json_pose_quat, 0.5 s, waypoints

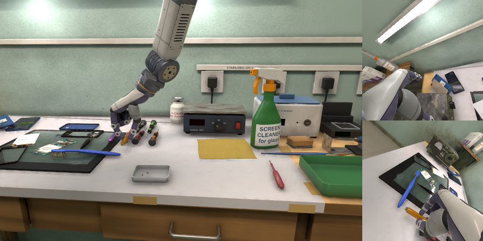R 374 -415 38, 1 0 -100, 47 88 0, 1, tips 15 35 123, 16 59 124, 6 44 63, -10 42 56, -22 42 51. L 624 -36 365, 0 0 -100, -100 0 0, 96, tips 15 12 123, 21 -106 124, 4 -106 125, -13 -107 122, -28 -104 102. Base. Camera -316 -272 278, 88 -40 -27, -41 -91 0
{"right": {"position": [0.374, -0.415, 0.038], "rotation": [0.004, 0.244, 0.970, 0.001], "gripper": 0.001, "thumb": [0.015, 0.035, 0.123], "index": [0.016, 0.059, 0.124], "middle": [0.006, 0.044, 0.063], "ring": [-0.010, 0.042, 0.056], "little": [-0.022, 0.042, 0.051]}, "left": {"position": [0.624, -0.036, 0.365], "rotation": [0.001, 0.708, -0.707, 0.000], "gripper": 0.096, "thumb": [0.015, 0.012, 0.123], "index": [0.021, -0.106, 0.124], "middle": [0.004, -0.106, 0.125], "ring": [-0.013, -0.107, 0.122], "little": [-0.028, -0.104, 0.102]}, "base": [0.000, 0.000, 0.000]}

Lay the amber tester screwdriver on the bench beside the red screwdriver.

{"right": {"position": [0.374, -0.415, 0.052], "rotation": [0.003, 0.244, 0.970, 0.001], "gripper": 0.000, "thumb": [0.016, 0.042, 0.121], "index": [0.017, 0.052, 0.122], "ring": [-0.011, 0.042, 0.056], "little": [-0.021, 0.041, 0.051]}}
